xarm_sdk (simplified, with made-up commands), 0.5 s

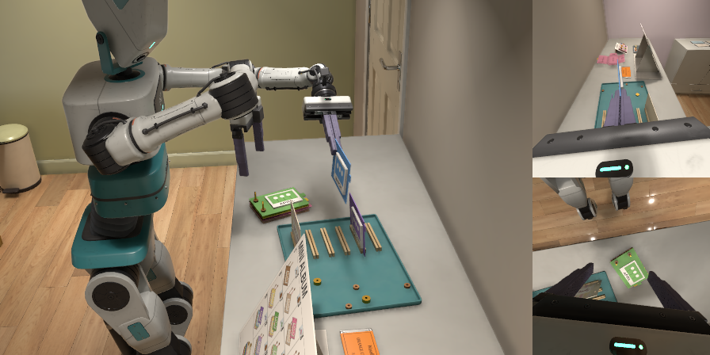R 374 25 1012, 5 4 -100, 39 92 5, 128. L 589 -93 1078, 0 -89 -45, -99 -5 9, 1. Base. Camera 325 -1433 1761, 5 87 -49, 99 -9 -6
right.set_servo_cartesian([373.6, 24.8, 1012.0, 176.9, 1.7, 157.0])
right.set_gripper_position(850)
left.set_servo_cartesian([589.5, -92.6, 1077.9, 168.4, -62.7, -76.8])
left.set_gripper_position(9)
base.move(0.0, 0.0, 0.0)

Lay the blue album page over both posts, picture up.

right.set_servo_cartesian([382.4, -9.1, 1075.8, 176.2, 4.7, 178.0])
left.set_servo_cartesian([574.9, -82.4, 1107.3, 132.5, -53.9, -42.3])
left.set_gripper_position(3)
